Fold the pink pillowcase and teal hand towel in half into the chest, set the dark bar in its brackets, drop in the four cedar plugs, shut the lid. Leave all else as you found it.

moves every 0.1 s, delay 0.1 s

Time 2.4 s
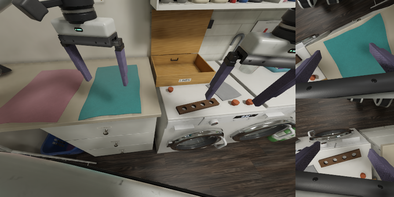C549 R567565296500600500402500519128e622525254 L466562315500600500402500519128e398521295

hold
B500500497
B500500487
B500500475
L501500500 B500500463
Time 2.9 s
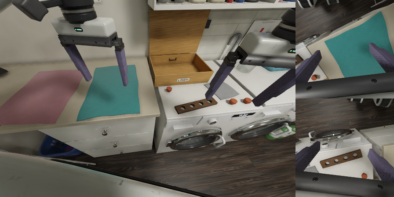C549 R567565296500600500402500519128e622525255 L466562315500600500402500518128e397521294

R501500499 B500500452
R501500499 L501500500 B500500443
B500500436
L501500500 B500500430
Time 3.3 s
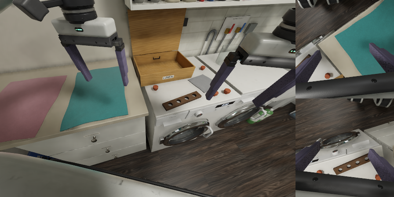C549 R567565296500600500402500519128e622525257 L466562315500600500402500519128e396521293

B500500427
B500500425
B500500426
B500500429
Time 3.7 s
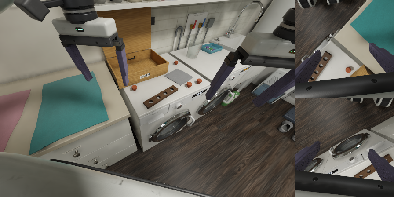C549 R567565296500600500402500519128e623526254 L466562315500600500402500518128e398520295

B500500434
R500500500 B500500440
B500500449
B500500460
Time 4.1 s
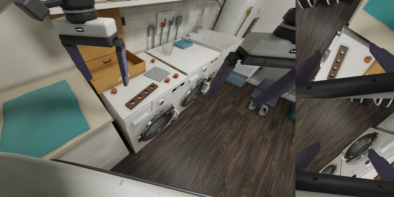C549 R567565296500600500402500519128e622526256 L466562315500600500402500518128e397520293

L499500500 B500500471
B500500482
R499500501 L498500500 B502500494
B512500500
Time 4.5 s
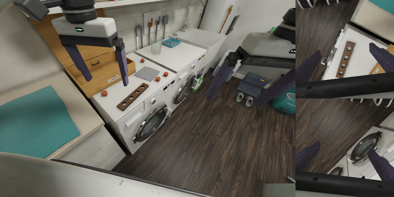C549 R567565296500600500402500519128e622526254 L466562315500600500402500519128e398521295

R499500501 B527500501
B542500499
B550500499
L501501501 B551500499
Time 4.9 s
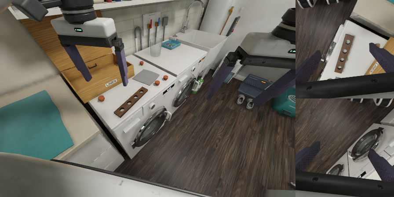C549 R567565296500600500402500519128e622525251 L466562315500600500402500519128e397521292

B544500500
B532500500
B515500500
B503500503
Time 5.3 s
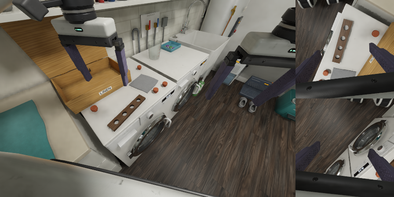C550 R567565296500600499402500519128e622525252 L466562315500600500402500518128e398520293

B498500509
B498500518
B499500527
R499500501 L499500501 B501500536
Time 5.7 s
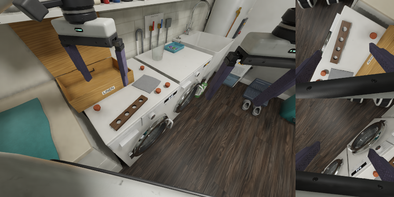C549 R567565296500600500402500519128e622525254 L466562315500600500402500518128e398521295

B501500543
L499500500 B501500550
B500500557
B500500563
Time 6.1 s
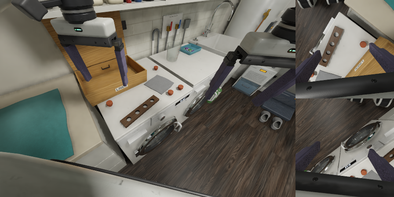C549 R567565296500600500402500519128e623525251 L465562315500600500402500519128e400521297

R499500500 B500500567
L499500500 B500500572
B500500576
B500500578
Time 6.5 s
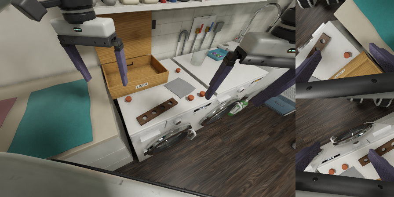C549 R566565296500600500402500519128e623525250 L465562315500600500402500518128e400521298

B500500579
B500500580
B500500580
B500500579
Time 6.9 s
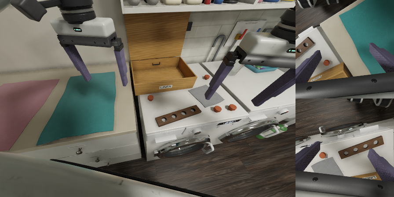C549 R566565296500600500402500519128e624525250 L465562315500600500402500519128e400521298

B500500577
R500500500 B500500573
B500500569
B500500565
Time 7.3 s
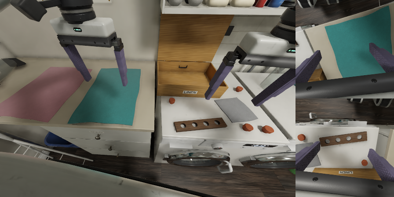C549 R566565296500600500402500519128e623525251 L465562315500600500402500519128e400521297

B500500559
B500500552
L501500500 B500500545
R501500500 B500500538
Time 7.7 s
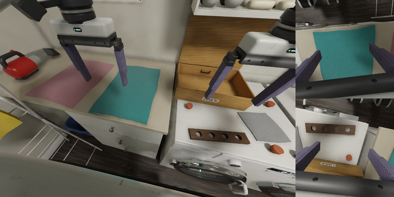C549 R566565296500600500402500519128e623525252 L465562315500600500402500519128e399521296

B500500530
B500500522
L501500500 B500500513
R501500499
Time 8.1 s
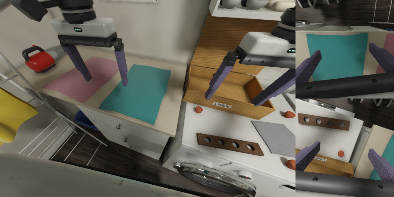C549 R567565296500600500402500519128e623525254 L465562315500600500402500519128e398521295

hold
hold
hold
hold
R498504500498502503500 L502500502500501500500
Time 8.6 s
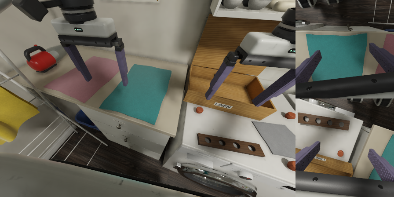C549 R567565296500600500402500519128e622525254 L466562315500600500402500518128e398521295

R495510501496504507500e504503495 L503501504500502500500e503495500
R489517501494506513500e506505492 L503502506500504501500e502495500
R481522502492509518500e508514492 L501502506500506501500e502495500
R474526503490512523500 L501504508499507501500e502496500
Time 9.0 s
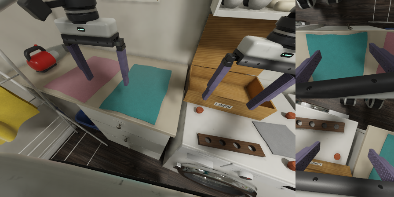C549 R564569296489599495404491525128e624527252 L466562317500600500402500522128e399519295

R471526506489515525500 L500504509499507501500e503497501
R470522510489518525500e507531492 L500504509500507501500e503497501
R470517512490520525500 L500504509500508501500e503497501
R472513516491521524500 L501505510500509501500e504499502
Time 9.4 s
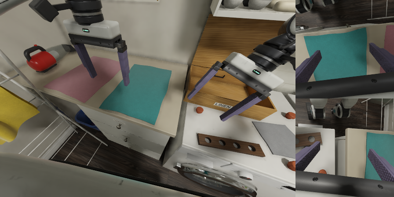C549 R552580299452587486420464549128e627539249 L466564320498600499405498532128e400518296

R474509520491522522500 L501505510500509501500
R476505523490524521500 L500505510499508501500
R479502526490525520500 L500505510499508501500e504497502
R482499528489525519500 L500505510500509501500e504493500
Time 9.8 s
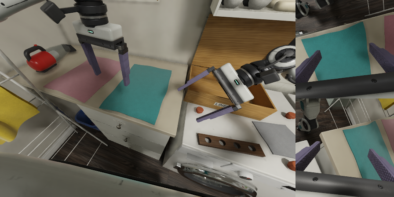C549 R540584307423563496457452576128e629549245 L467566325496600498411498545128e403518297

R484497529489525518500 L500504510500509501500e505495501
R486495530488525518500 L500504511500509501500
R487494531487525518496 L500505511500509501496
R489493531486525517500 L501505511499510501500
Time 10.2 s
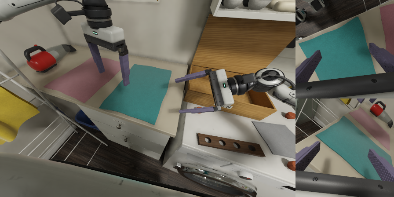C549 R533584320411541519503462592128e629555241 L467568329494600498418497557128e405516298

R491493530485524517491 L501505511499510502491
R493493529484524517500 L500505511500510502500
R493492528483523517495 L500506512500510501495
R494492526483522517500 L500505512500510501500
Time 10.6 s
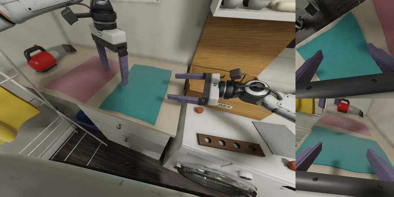C549 R529581334414526545544490589119e629558241 L467570334492600498428495569119e408518300

R494494525482522517496 L500505512500510501496
R494494522482521518500 L501506512499510501500
R495495520481520518495 L501506513499511502495
R496498519480520517500e488465525 L500506513500511502500
